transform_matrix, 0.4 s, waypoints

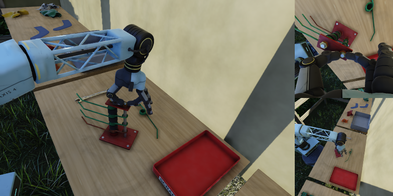R 668 233 224, -11 4 -99, 97 -23 -12, 12, tips 0 -22 157, 30 108 170, 0 14 160, -30 101 174. Base. Camera 534 -294 716, 30 71 -64, 94 -33 9
matrix: 0.236 0.965 -0.112 0.668 0.972 -0.234 0.037 0.233 0.010 -0.118 -0.993 0.224; gripper: 0.012; thumb: 0.000 -0.022 0.157; index: 0.030 0.108 0.170; middle: 0.000 0.014 0.160; ring: -0.030 0.101 0.174
base: 0.000 0.000 0.000

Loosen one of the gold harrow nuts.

matrix: -0.513 0.852 -0.104 0.667 0.859 0.510 -0.052 0.235 0.009 -0.116 -0.993 0.221; gripper: 0.000; thumb: 0.000 -0.008 0.150; index: 0.030 0.102 0.173; middle: 0.000 -0.009 0.145; ring: -0.030 0.100 0.175
